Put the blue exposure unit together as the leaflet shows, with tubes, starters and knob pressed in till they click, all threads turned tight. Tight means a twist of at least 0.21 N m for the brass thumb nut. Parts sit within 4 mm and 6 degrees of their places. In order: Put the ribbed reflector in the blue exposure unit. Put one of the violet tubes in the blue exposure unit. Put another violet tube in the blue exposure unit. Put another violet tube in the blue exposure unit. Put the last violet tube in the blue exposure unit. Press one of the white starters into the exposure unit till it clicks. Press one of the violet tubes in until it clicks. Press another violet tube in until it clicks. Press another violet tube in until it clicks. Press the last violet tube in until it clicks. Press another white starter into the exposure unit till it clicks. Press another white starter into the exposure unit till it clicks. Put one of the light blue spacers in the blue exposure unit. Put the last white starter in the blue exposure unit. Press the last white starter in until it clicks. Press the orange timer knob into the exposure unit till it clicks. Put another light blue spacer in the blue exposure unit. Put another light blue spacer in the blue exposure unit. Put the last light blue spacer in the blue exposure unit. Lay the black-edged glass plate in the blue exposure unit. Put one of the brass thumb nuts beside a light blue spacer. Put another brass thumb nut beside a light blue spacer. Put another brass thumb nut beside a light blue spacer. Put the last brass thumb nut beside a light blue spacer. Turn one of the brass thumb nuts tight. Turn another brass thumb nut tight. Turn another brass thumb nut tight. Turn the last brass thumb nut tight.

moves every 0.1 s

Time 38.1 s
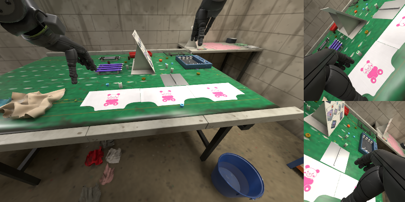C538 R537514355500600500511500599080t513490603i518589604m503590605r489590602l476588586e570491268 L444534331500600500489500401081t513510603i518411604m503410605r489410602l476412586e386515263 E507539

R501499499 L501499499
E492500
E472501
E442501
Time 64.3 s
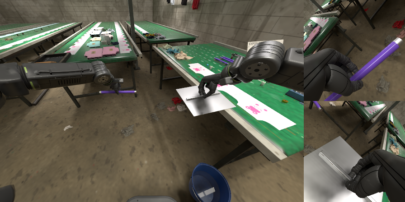C542 R554568338500600499465501594003t514532603i518548603m504547601r491534556l482533550e619532268 L448592373501600500503500400009t514469604i518447604m503448603r492466556l482467550e401531297 E500542

B448480536
B450481535
B452481534
B455483532
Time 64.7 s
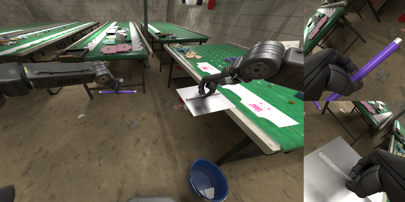C542 R554568338500600499465501594003t514532603i518548603m504547601r491534556l482533550e619532267 L448592373501600500503500400009t514469604i518447604m503448603r492466556l482467550e401531293 E500542

B458484530
B460485527
B463486525
B466488524
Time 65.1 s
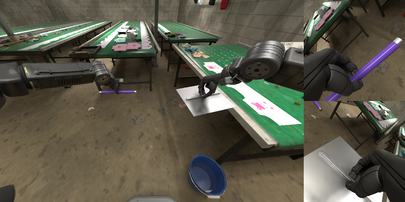C542 R554568338500600499465500594003t514532603i518548603m504547601r491534556l482533550e619532268 L448592373501600500503500400009t514469604i518447604m503448603r492466556l482467550e400531296 E500542

B469489522
B472490520
B475491517
B479492515
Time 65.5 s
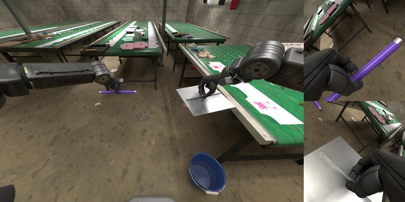C542 R554568338500600499465500594003t514532603i518548603m504547601r491534556l482533550e619532268 L448592373501600500503500400009t514469604i518447604m503448603r492466556l482467550e400531295 E500542

B482493513
B485494510
B488496508
B492497506
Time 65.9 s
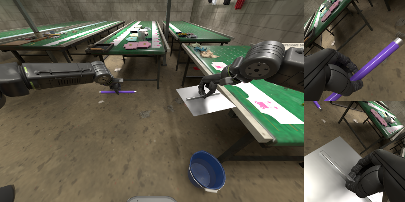C542 R554568338500600499465500594003t514532603i518548603m504547601r491534556l482533550e619532267 L448592373501600500503500400009t514469604i518447604m503448603r492466556l482467550e400531294 E500542

B495498503
hold
hold
hold
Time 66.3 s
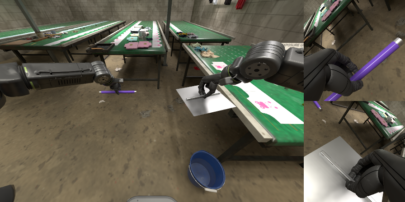C542 R554568338500600499465501594003t514532603i518548603m504547601r491534556l482533550e619532267 L448592373501600500503500400009t514469604i518447604m503448603r492466556l482467550e400531293 E500542

hold
hold
B500499500
B499493500
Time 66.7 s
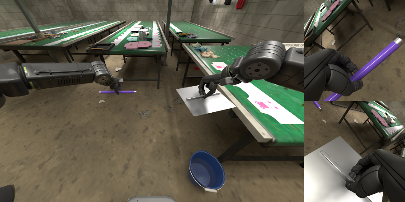C542 R554568338500600499465500594003t514532603i518548603m504547601r491534556l482533550e619532267 L448592373501600500503500400009t514469604i518447604m503448603r492466556l482467550e400531293 E500542

B498482500
B497471499
B497461499
B496452499
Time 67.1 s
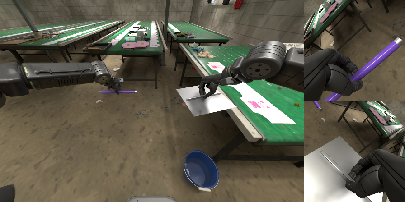C542 R555568338500600499465500594003t514532603i518548603m504547601r491534556l482533550e618532267 L449592373501600500503500400009t514469604i518447604m503448603r492466556l482467550e398531293 E500542

B495445499
B494440499
B494437499
B494436499
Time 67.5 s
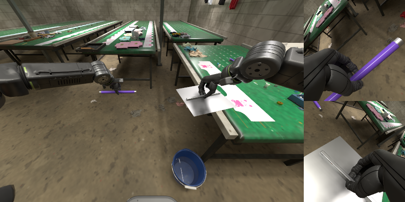C542 R554568338500600499465500594003t514532603i518548603m504547601r491534556l482533550e616532267 L448592373501600500503500400009t514469604i518447604m503448603r492466556l482467550e397531293 E500542

B494437498
B494439498
B495444499
B495450500
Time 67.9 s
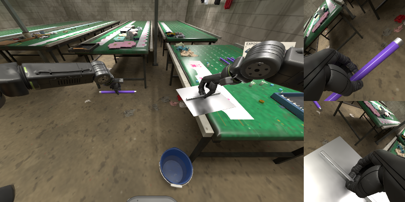C542 R554568338499600499465500594003t514532603i518548603m504547601r491534556l482533550e616532267 L448592373500600500503500400009t514469604i518447604m503448603r492466556l482467550e397531293 E500542

B496458499
B497467499
B498478499
B499489500
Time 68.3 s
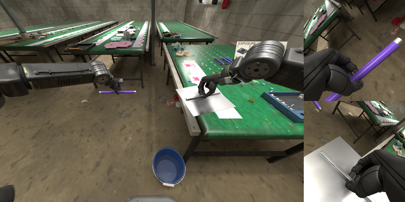C542 R553568338499600499465500594003t514532603i518548603m504547601r491534556l482533550e617532267 L447592373500600500503500400009t514469604i518447604m503448603r492466556l482467550e398531293 E500542

B500495500
B500491500
B500481500
B500471500
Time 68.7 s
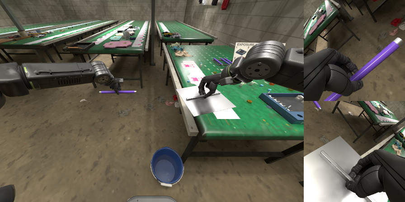C542 R555567338500600499465501594003t514532603i518548603m504547601r491534556l482533550e621532267 L449592373501600500503500400009t514469604i518447604m503448603r492466556l482467550e402531293 E500542

B500462500
B500454500
B500447500
B500442500
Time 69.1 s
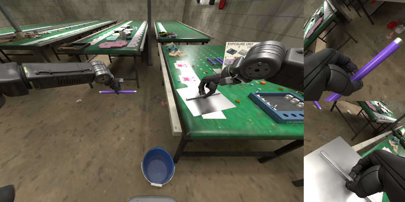C542 R554568338500600499465501594003t514532603i518548603m504547601r491534556l482533550e620532267 L448592373501600500503500400009t514469604i518447604m503448603r492466556l482467550e401531293 E500542

B500439501
B500436501
B500434500
B500434500
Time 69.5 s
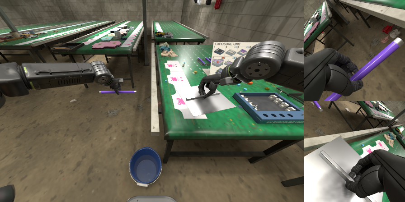C542 R554568338500600499465500594003t514532603i518548603m504547601r491534556l482533550e619532267 L448592373501600500503500400009t514469604i518447604m503448603r492466556l482467550e400531293 E500542

B500435500
B500438500
B500443500
B500449500
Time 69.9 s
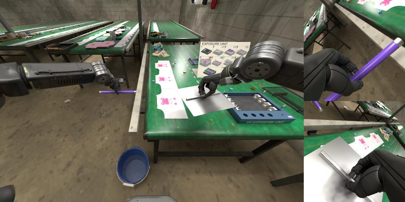C542 R554568338499600499465500594003t514532603i518548603m504547601r491534556l482533550e616532267 L448592373500600500503500400009t514469604i518447604m503448603r492466556l482467550e397531293 E500542

B500455500
B500463500
B500471500
B500481500
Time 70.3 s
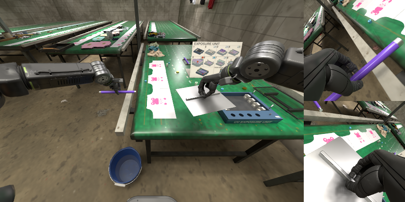C542 R554568338499600499465500594003t514532603i518548603m504547601r491534556l482533550e617532267 L448592373500600500503500400009t514469604i518447604m503448603r492466556l482467550e398531292 E500542

B500490500
B501495500
B502491500
B503481500
